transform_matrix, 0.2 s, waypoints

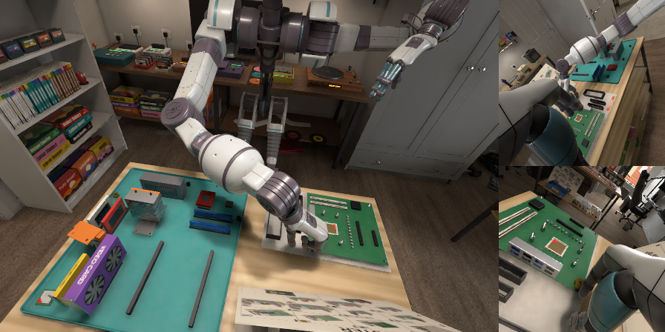R 762 210 46, 0 -5 -100, 6 100 -5, 15, tips 21 33 154, 23 83 155, 9 54 93. L 331 429 386, 0 0 -100, -77 64 0, 119, tips 21 12 152, 34 -127 155, 9 -129 155. Base. Camera 1156 66 694, -74 -7 -67, -15 99 7
right matrix: -0.998 0.055 -0.001 0.762 0.055 0.997 -0.054 0.210 -0.002 -0.054 -0.999 0.046; gripper: 0.015; thumb: 0.021 0.033 0.154; index: 0.023 0.083 0.155; middle: 0.009 0.054 0.093
left matrix: -0.642 -0.767 0.002 0.331 -0.767 0.642 -0.004 0.429 0.001 -0.004 -1.000 0.386; gripper: 0.119; thumb: 0.021 0.012 0.152; index: 0.034 -0.127 0.155; middle: 0.009 -0.129 0.155
base: 0.000 0.000 0.000

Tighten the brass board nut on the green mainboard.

right matrix: -0.998 0.055 0.000 0.735 0.055 0.997 -0.055 0.213 -0.002 -0.054 -0.999 0.045; thumb: 0.021 0.032 0.154; middle: 0.009 0.055 0.092
left matrix: -0.643 -0.765 0.003 0.331 -0.765 0.643 -0.005 0.429 0.002 -0.006 -1.000 0.386; thumb: 0.022 0.012 0.153; index: 0.034 -0.128 0.155
